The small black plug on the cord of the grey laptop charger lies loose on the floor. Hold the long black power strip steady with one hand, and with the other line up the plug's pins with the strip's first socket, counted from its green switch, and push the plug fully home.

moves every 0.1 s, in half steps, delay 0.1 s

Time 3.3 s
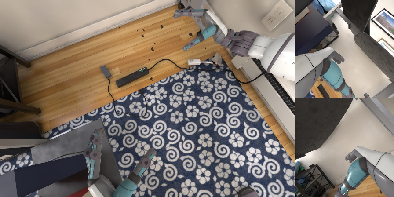C573 R530615357403515482479472594119t521486652i530630654m506630655e658571269 L480589249534505594593513465119t521513652i530370654m506370654e516561086

hold
Li499500500m500502500
Li497500500m500524498
Li494500500m500554482
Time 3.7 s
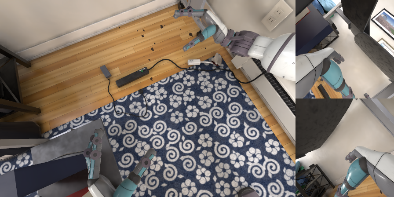C573 R530615357403515482479472594119t521486652i530630654m506630655e658571269 L480589249534505594593513465119t521514652i529370654m506377654e516561086

Li493500499m502566454
Lm503547449
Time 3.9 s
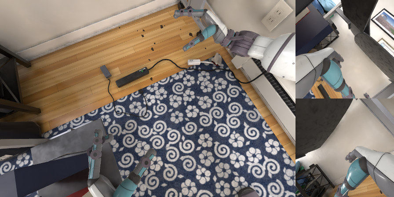C573 R530615357403515482479472594119t521486652i530630654m506630655e658571269 L480589249534505594593513465095t521514652i524372654m506425634e516561086

Lm502520464
hold
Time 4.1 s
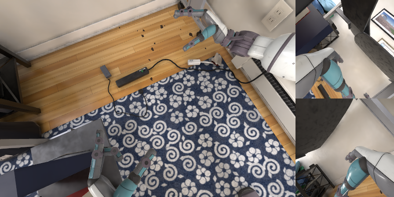C573 R530615357403515482479472594119t521486652i530630654m506630655e658571269 L480589249534505594593513465084t521514652i522374654m508444602e516561086

Lm500502492
Li499501500m500501494
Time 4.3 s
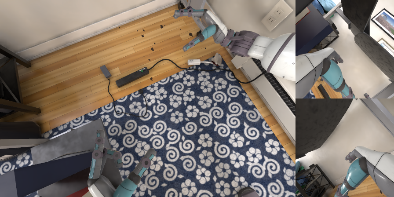C573 R530615357403515482479472594119t521486652i530630654m506630655e658571269 L480589249534505594593513465083t521514652i522375654m508445597e516561086

R496504500501500498500 L500504512497500498500t500497501i499504500
R487512501502498494500 L501508529490502494500t500493501i500507500
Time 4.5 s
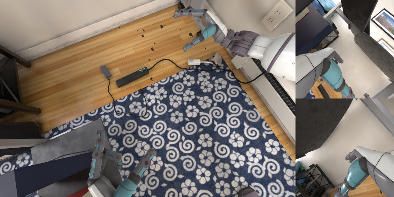C573 R530616357403516482479472594119t521486652i530630654m506630655e658571269 L480590250534506594593512465080t521513652i521379655m508446594e516562086

R477522502504496490500 L501518550480502487500t500490501i500507499
R469528504504496486500 L500528571472502485500t500489501i500507499
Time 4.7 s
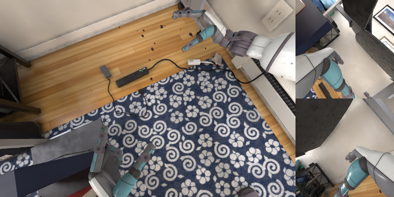C573 R528618357404519481476472593119t521486652i530630654m506630655e656570270 L480592255535510593593506464071t522507653i522384655m508446593e517565090

R467536500505496484500 L501536584466500483500t500490500i500507499
R467538500505494482500 L504542588463498484500t500490500i500508500
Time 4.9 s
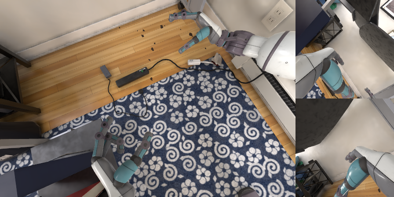C573 R524622358405524480473472592119t521486652i530630654m506630655e652569272 L480596264537518591593496464063t522500654i521388655m508446593e521572098

R464538496505494482500 L506550587462494485500t500489500i500510500
R464536496505494482500 L506558587463490488500t500489500i500505500e580566629
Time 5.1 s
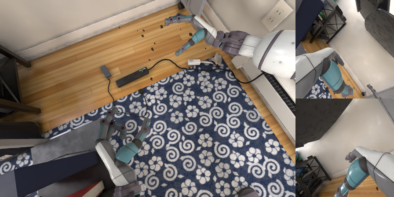C573 R521626357407531478470472591119t521486652i530630654m506630655e649568275 L481601272536528589593486466053t522494653i521394655m508446593e530580110

R465538492505494482500 L508566585463486491500t500490500i500505500e553552621
R467536493505494482500 L506572580463484495500t500501500i500502500e530540614
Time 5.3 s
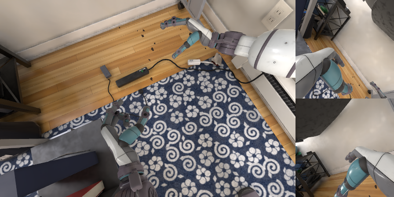C573 R517630357410537477466473590119t521486652i530630654m506630655e645567277 L481609281534538586594479473045t522487653i521397655m508446593e535585122

R466538490503494481500 L508576576463480498500t500495500i501510500m500500498e524532608
R469536490503494481500 L509580572466478502500t499500500i500501500m501500500e520526603
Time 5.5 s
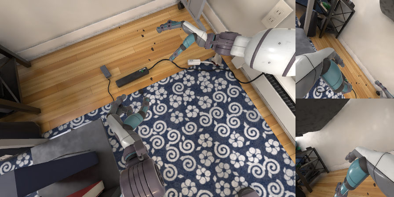C573 R514635355413542475462474589119t521486652i530630654m506630655e642566279 L482617289529548583595474482044t522487654i522400655m508446593e537588133

R470536488503494481500 L510584566468474506500t500496500i500501500e516520598
R470538484502494482500 L510588559470472510500i499498500m500500501e510514592
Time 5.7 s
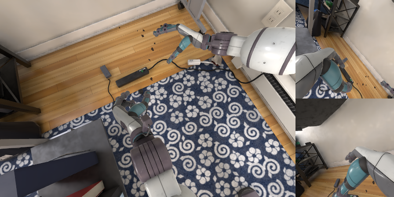C573 R511639354417548474459476588119t521486652i530630654m506630655e639565280 L482626296521557579596474493041t521485654i522401655m509446593e539591143

R470536481502494482500 L512588552474472512500e505510586
R472536480500494481500 L512590545475470513500e494506581
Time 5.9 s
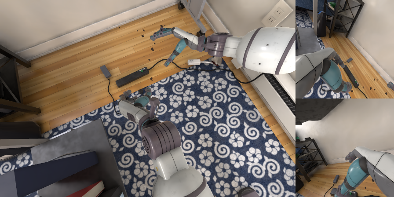C573 R508643352420553472455478587119t521486652i530630654m506630655e635563282 L483636301511565575597478505040t522484654i521401655m509446593e539592152

R475534480501494479500 L511590538479470515500e481504578
R477532476502494482500 L509586531481468519500e467500578
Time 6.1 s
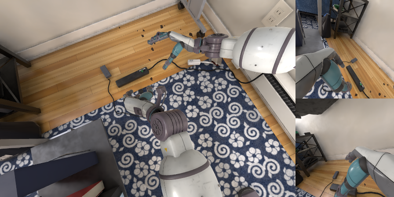C573 R505647350424559471452481586119t521486652i530630654m506630655e633562284 L484645306499571571597484517040t522484654i521401655m508446593e538592160

R484530476502494482500 L507578523485470519500e466498576
R490526479501494484500 L505566518489474517500e474496571
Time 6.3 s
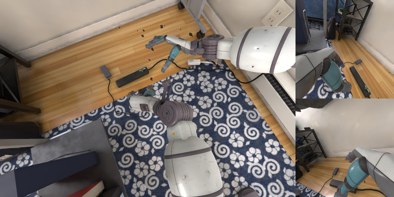C573 R503650347429563469449484585119t521486652i530630654m506630655e631561285 L484654308486573567595492529040t522484654i521401655m508446593e534592168

R492516486500496488500 L502552511491480514500e490496557
R496512488501498491500 L500534507495486508500e501496543
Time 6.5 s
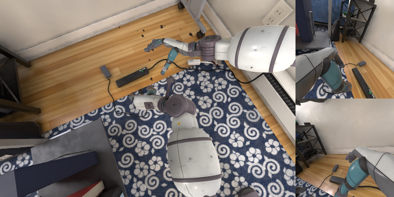C573 R503652345432566468447486584119t521486652i530630654m506630655e630559286 L484659309477574563593498536040t522484654i521401655m508446593e533591175

R498506492 L502518504497492505500
hold
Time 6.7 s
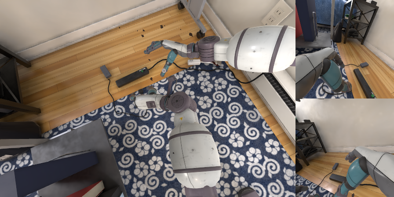C573 R502653345433568469447487584119t521486652i530630654m506630655e630559287 L484662310474574562592500539040t522484654i521401655m508446593e534591178

L500500500500500500500
hold
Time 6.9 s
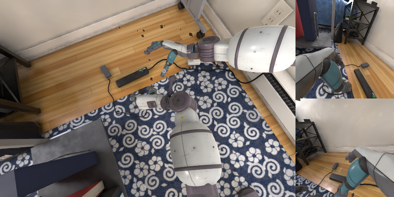C573 R502653344434568469447487584119t521486652i530630654m506630655e630559287 L484662310473574562592500539040t522484654i521401655m508446593e534591178

hold
R500506500 L501506498
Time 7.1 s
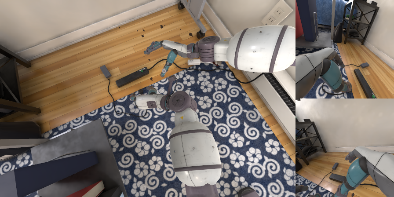C573 R502653344434568468447487584119t521486652i530630654m506630655e630559287 L484662310474574562592500539040t522484654i521401655m508446593e534591178

R501518498e502512508 L501520498e501518498
R499536497e508528517 L501536498e499536497
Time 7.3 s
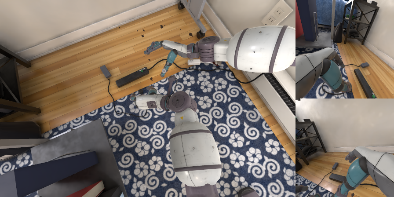C573 R502655344434568468447487584119t521486652i530630654m506630655e629560287 L484663310474574562592500539040t522484654i521401655m508446593e534592178

R501552498498500499500e512544519 L502550497498500499500e499550497
R501556498e506550513 L500554500e500552500
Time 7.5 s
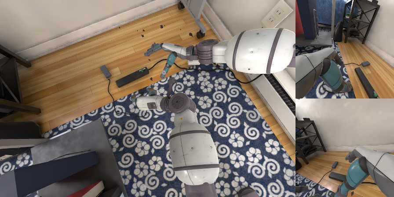C573 R503661344434568468447487584119t521486652i530630654m506630655e630564289 L484669309474575561592500539040t522484654i521401655m508446593e534597178

R502550501e506548513 L500550500e499550502
R499544502e508544514 L500544500e488548500
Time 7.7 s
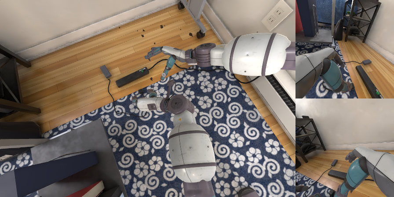C573 R503666344434568468447487584119t521486652i530630654m506630655e631569290 L484674309474575561592500539040t522484654i521401655m508446593e534602178

R499540502e509542515 L500540500e473546497
R500540500e510542514 L499540502e471544498
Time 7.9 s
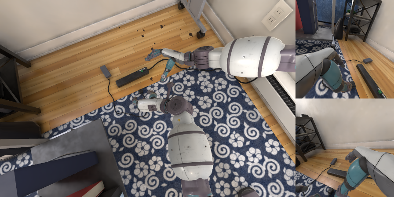C573 R503670344434568468447487584119t521486652i530630654m506630655e632574292 L484679309474575561592500539040t522484654i521401655m508446593e531607177

R500538500e510540514 L499538502e481544500
R499538502e506540513 L501540503e491542499
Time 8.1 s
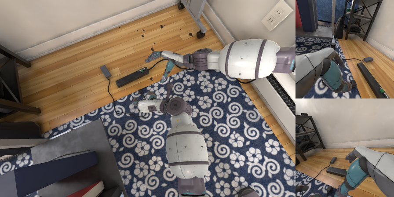C573 R503675344434568468447487584119t521486652i530630654m506630655e633578293 L484683309474574561592500539040t522484654i521401655m508446593e529612177

R498536503e505540510 L497540501e494540501
R499536502e505538510 L497536501e497538501
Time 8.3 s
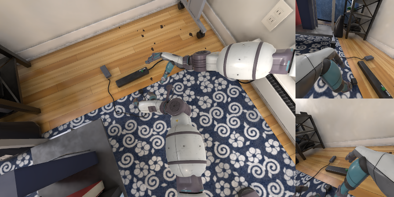C573 R502678344434568468447487584119t521486652i530630654m506630655e633582294 L484687309474575561592500539040t522484654i521401655m508446593e528616178

R501536503e504536509 L499536502e499536502
R500534500502500501500e504532509 L499534502502500501500e499534502
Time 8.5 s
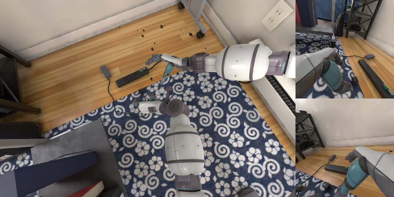C573 R502682344434568468447487584119t521486652i530630654m506630655e634586295 L484691309474575561592500539040t522484654i521401655m508446593e528620178

R500526500e504526509 L499526502e498530499
R500514500 L500512500e498516499
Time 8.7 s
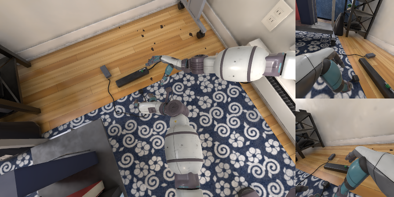C573 R502685344434568468447487584119t521486652i530630654m506630655e634589296 L484694310474574562592500539040t522484654i521401655m508446593e528623178

hold
hold
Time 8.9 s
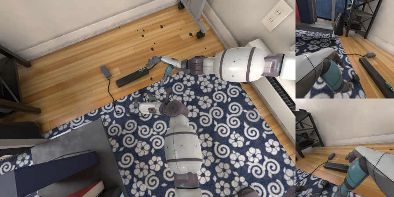C573 R502686344434568469447486584119t521486652i530630654m506630655e634589296 L484694310474574562592500539040t522484654i521401655m508446593e528624177

R500500500
hold
R500502500 L501502503t500498500i501502500
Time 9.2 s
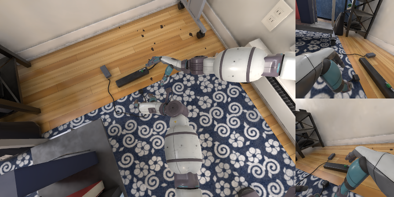C573 R502686344434568469447487584119t521486652i530630654m506630655e634589296 L484694310474574562592500539040t522484654i521401655m508446593e528624177

R494510498497498498500 L495506516t500495500i501505500
R488518497492498495500 L490512531500502500500i500505500
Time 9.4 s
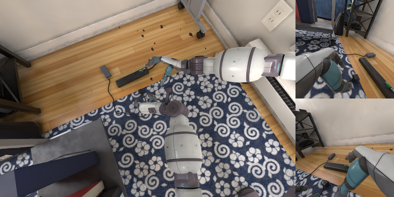C573 R502687344434568468446488583119t521486652i530630654m506630655e633589297 L483695311474574562592500539037t522482654i522403655m508446593e528623179

R482524498489498495500 L486518545500504500500t500496500i500505500
R483530497487498494500 L483524549t500496500i500505500
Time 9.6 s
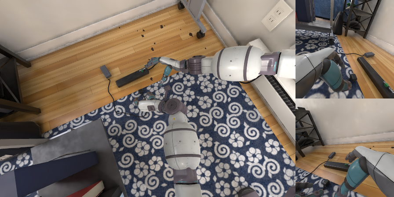C573 R500689344435567464446492584119t521486652i530630654m506630655e629587298 L482697315474574562593500538033t522479654i522406655m508446593e527623184

R485532498487498494500 L484524547500502500500t499496500
R491528499492498495500 L487522539t500498500
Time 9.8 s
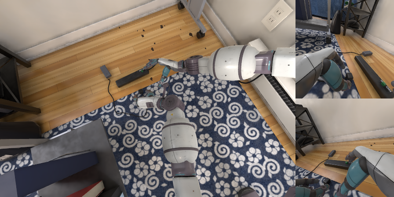C573 R499692343437567461445497583119t521486652i530630654m506630655e622586299 L480699321475574563593500537029t521477654i522409655m508446593e526622190

R497520501496498495500 L493518526t500491498i501510498m500500497
R499514502498500496500 L495512516t500499500i500501500m500499500
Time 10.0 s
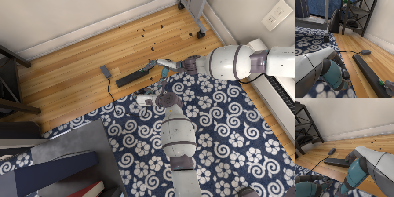C573 R498695343438567459444499583119t521486652i530630654m506630655e619586299 L480701324475574563593500537025t521474653i522412654m508446592e526621194

R499508502498500499500 L497508505i500498500m500500501
Lt500503501
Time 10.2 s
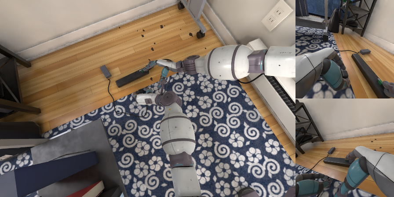C573 R498695343438567459444500583119t521486652i530630654m506630654e617586298 L479702325475574563593500537025t521474653i522412654m508446592e526621196

hold
hold
R502506497 Lt500495499i500503500
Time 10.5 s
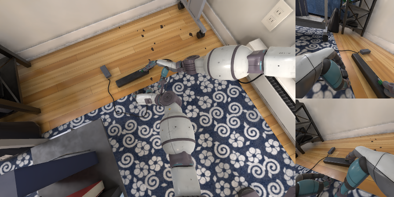C573 R498695343438567459444500583119t521486652i530630654m506630654e617586298 L479702325475574563593500537026t521475654i522410654m508446593e526621195

R506510494499500497500m499500500 L500500500t500493499i500504500
Lt500494500
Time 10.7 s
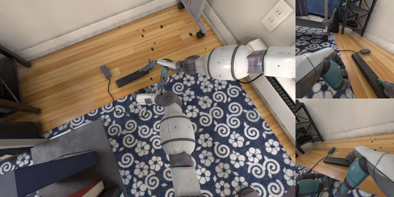C573 R499696343438567459444500583119t521486652i530630654m507631654e618586298 L479702324475574563593500537023t521472653i522411654m508446593e526621195

R504508498 Li500504500
Rm497497501 Lt500497500i500504500
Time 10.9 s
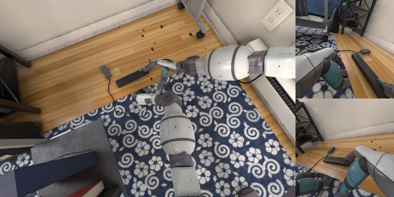C573 R499696343438567459444499583119t521486652i530630654m508632654e618586298 L479702325475574563593500537018t521469653i522413654m508446593e526621195

Rm496497501 Lt500496500i500504500
Rm496496501 Lt500496500i500504500
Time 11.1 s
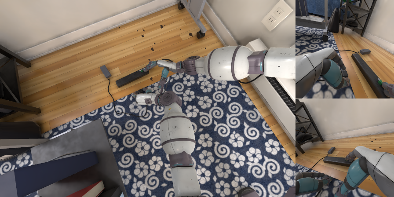C573 R499696343438567459444499583119t521486652i530630654m508632654e618586298 L479702325475574563593500537016t521467653i523416655m508446593e526621195

Rm495496501 Lt500496500i501504500
Lt500496500i501504500
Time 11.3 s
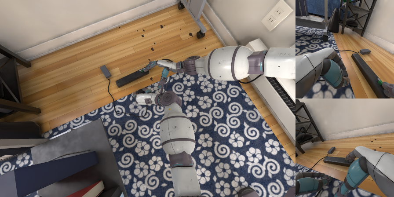C573 R499696343438567459444499583119t521486652i530630654m508632654e618586298 L479702325475574563593500537013t521465653i523418655m508446593e526621195

Rm495496501 Lt500496499i500504499m500500499
Rm495495501 Lt501487496i501513496m500500497
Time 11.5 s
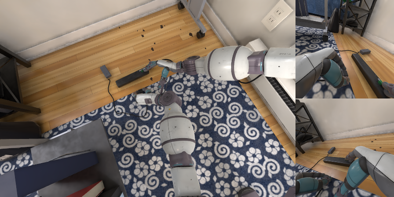C573 R499696343438567459444499583119t521486652i530630654m507632654e618586298 L479702325475574563593500537011t522464654i523419655m508446593e526621195

Lt502478493i503522493m500501496
L500500500t503475492i504523492m500500496
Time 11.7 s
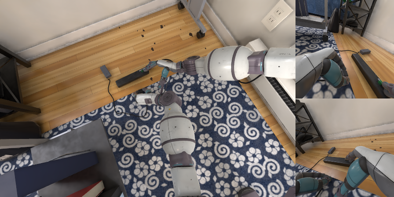C573 R499696343438567459444499583119t521486652i530630654m507632654e618587298 L479702324475574563593500537010t522463653i523420654m509446591e526621195

L498488503502500501500i504524492m500500496
Rm495495501 L495474511503500502500m500500496e490500496
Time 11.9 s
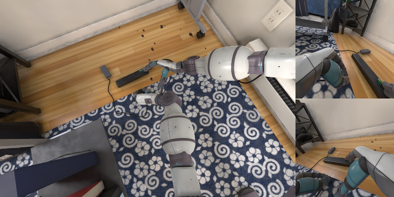C573 R499696343438567459444498583119t521486652i530630654m506631654e618587298 L479702325475574563593500537009t521462653i523420654m509446589e526621195

L490468527505498503500m500500496
L482470543510498504500m500500496
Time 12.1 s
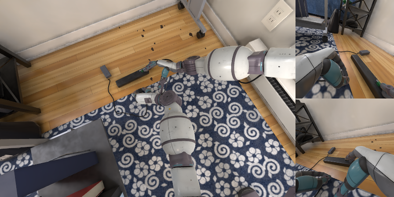C573 R499696343438567459444498583119t521486652i530630654m506631654e618587298 L478698326474573564593500537009t521462653i523420654m509446586e524621196

Rm495495500 L480474554513498506500
L476478556515496507500m500500496
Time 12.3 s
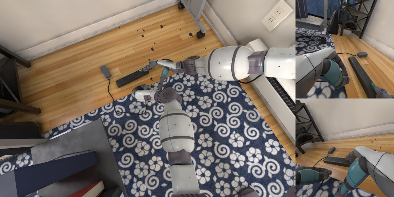C573 R499696343438567459444498583119t521486652i530630654m506631655e618587298 L476695331473570566593500538009t521462653i523420654m509446584e524620200

L478486562515496507500
Rm496495501 L475492562513496506500
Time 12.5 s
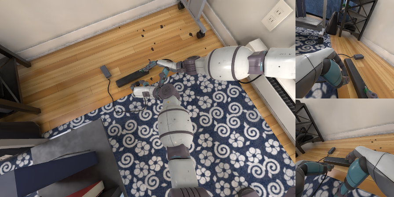C573 R499696343438567459444498583119t521486652i530630654m506630654e618587298 L474693337470565570592501539009t521462653i523420654m509446582e523618207

L479500555508498505500m500499498
L483504546505500503500
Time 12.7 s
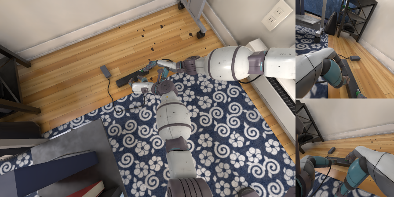C573 R499695343438567459444498583119t521486652i530630654m506630654e618587298 L471692344468561572591501541009t521462653i523420654m509446580e522615215

L487508532
L490506520502500501500
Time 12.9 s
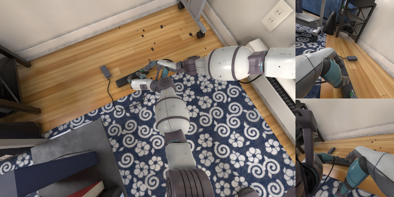C573 R499695343438567459444498583119t521486652i530630654m506630654e618587298 L470692349467560573592501540009t521462653i523420654m509445579e521613220

Rm496496501 L496504510
hold
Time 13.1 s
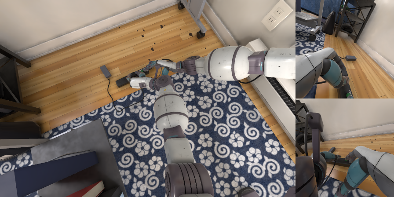C573 R499695343438567459444498583119t521486652i530630654m506630654e618587298 L469693350467559574591501540009t521462653i523420654m509445579e521612222

hold
hold
